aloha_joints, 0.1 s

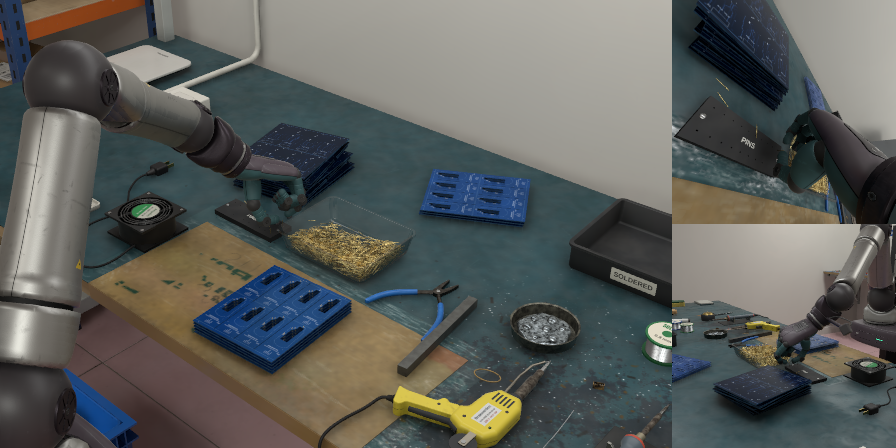R joints -32 43 -4 80 -53 46 66, 641 190 17, 2 -35 -94, 99 -14 7, 4, tips 18 33 107, 18 61 108, 6 43 74, -10 40 66, -21 39 59. Torso joints 474. Base. Camera -263 -746 821, 63 57 -53, 67 -74 -1
[-0.566, 0.744, -0.075, 1.396, -0.929, 0.804, 1.160, 0.04, 0.018, 0.033, 0.107, 0.018, 0.061, 0.108, 0.006, 0.043, 0.074, -0.010, 0.040, 0.066, -0.021, 0.039, 0.059, 0.474, 0.000, 0.000, 0.000]

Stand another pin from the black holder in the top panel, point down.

[-0.567, 0.737, -0.074, 1.398, -0.927, 0.808, 1.156, 0.05, 0.018, 0.033, 0.107, 0.019, 0.061, 0.108, 0.006, 0.043, 0.074, -0.010, 0.040, 0.066, -0.021, 0.039, 0.059, 0.474, 0.000, 0.000, 0.000]
